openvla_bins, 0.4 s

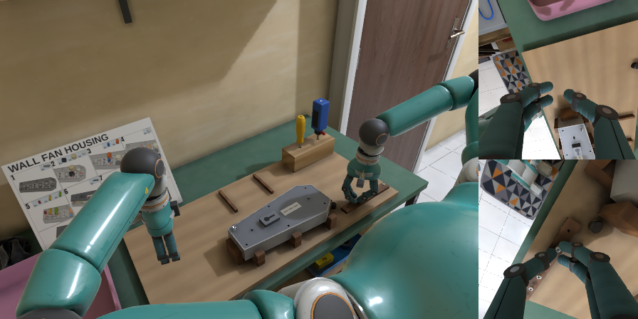R 359 115 943, 5 79 61, -92 -21 33, 1, tips 0 -11 146, 12 9 147, -12 6 146. L -154 199 688, 7 79 60, -25 -57 78, 16, tips 0 17 146, 12 -16 147, -12 -15 146. Base. Camera 736, -7 -79 -60

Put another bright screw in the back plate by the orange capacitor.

126 113 117 128 128 128 0 128 128 128 128 128 128 128 128 128 128 128 128 128 128 128 34 128 128 128 128 128 128 128 128 128 128 128 128
